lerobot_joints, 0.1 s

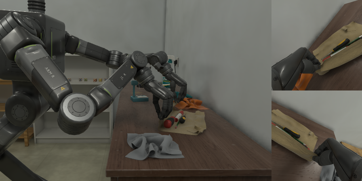R joints 43 23 -42 108 12 -102 64, 512 -145 865, 2 5 -100, 93 -37 0, 0, tips 15 37 125, 20 52 126, 4 49 126, -13 47 122, -27 49 109. L joints 71 27 -70 76 53 -61 27, 626 98 867, 0 0 -100, -93 37 0, 0, tips 14 -41 125, 20 -50 126, 4 -51 126, -13 -47 122, -28 -49 109. Torso joints 276. Base. Camera 372 -942 1108, 5 98 -18, 100 -4 1
{"right_j1.pos": 42.6, "right_j2.pos": 23.4, "right_j3.pos": -42.1, "right_j4.pos": 108.5, "right_j5.pos": 12.3, "right_j6.pos": -102.3, "right_j7.pos": 63.6, "right_grip.pos": 0, "right_thumb_x.pos": 15.4, "right_thumb_y.pos": 37.1, "right_thumb_z.pos": 125.0, "right_index_x.pos": 20.0, "right_index_y.pos": 51.6, "right_index_z.pos": 126.0, "right_middle_x.pos": 4.2, "right_middle_y.pos": 48.7, "right_middle_z.pos": 126.2, "right_ring_x.pos": -12.6, "right_ring_y.pos": 46.6, "right_ring_z.pos": 121.8, "right_little_x.pos": -27.2, "right_little_y.pos": 49.2, "right_little_z.pos": 109.4, "left_j1.pos": 70.9, "left_j2.pos": 26.5, "left_j3.pos": -69.6, "left_j4.pos": 76.2, "left_j5.pos": 52.6, "left_j6.pos": -60.8, "left_j7.pos": 27.0, "left_grip.pos": 0, "left_thumb_x.pos": 14.4, "left_thumb_y.pos": -40.7, "left_thumb_z.pos": 125.2, "left_index_x.pos": 20.0, "left_index_y.pos": -50.4, "left_index_z.pos": 125.6, "left_middle_x.pos": 4.1, "left_middle_y.pos": -51.5, "left_middle_z.pos": 126.3, "left_ring_x.pos": -12.9, "left_ring_y.pos": -47.2, "left_ring_z.pos": 122.0, "left_little_x.pos": -27.8, "left_little_y.pos": -48.9, "left_little_z.pos": 109.1, "t1.pos": 275.9, "forward.pos": 0.0, "left.pos": 0.0, "turn_left.pos": 0.0}

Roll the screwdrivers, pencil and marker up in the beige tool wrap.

{"right_j1.pos": 43.3, "right_j2.pos": 23.4, "right_j3.pos": -41.7, "right_j4.pos": 106.2, "right_j5.pos": 12.6, "right_j6.pos": -100.6, "right_j7.pos": 62.7, "right_grip.pos": 1, "right_thumb_x.pos": 17.3, "right_thumb_y.pos": 60.4, "right_thumb_z.pos": 115.4, "right_index_x.pos": 19.4, "right_index_y.pos": 36.9, "right_index_z.pos": 120.2, "right_middle_x.pos": 4.9, "right_middle_y.pos": 41.6, "right_middle_z.pos": 122.5, "right_ring_x.pos": -12.6, "right_ring_y.pos": 47.3, "right_ring_z.pos": 121.8, "right_little_x.pos": -28.0, "right_little_y.pos": 49.4, "right_little_z.pos": 109.3, "left_j1.pos": 71.3, "left_j2.pos": 24.3, "left_j3.pos": -69.4, "left_j4.pos": 71.8, "left_j5.pos": 53.2, "left_j6.pos": -59.4, "left_j7.pos": 24.9, "left_grip.pos": 0, "left_thumb_x.pos": 17.2, "left_thumb_y.pos": -63.9, "left_thumb_z.pos": 115.9, "left_index_x.pos": 19.5, "left_index_y.pos": -37.4, "left_index_z.pos": 120.7, "left_middle_x.pos": 4.5, "left_middle_y.pos": -43.7, "left_middle_z.pos": 122.5, "left_ring_x.pos": -12.9, "left_ring_y.pos": -47.1, "left_ring_z.pos": 122.0, "left_little_x.pos": -27.6, "left_little_y.pos": -49.7, "left_little_z.pos": 109.1, "t1.pos": 275.9, "forward.pos": 0.1, "left.pos": -0.1, "turn_left.pos": 0.0}
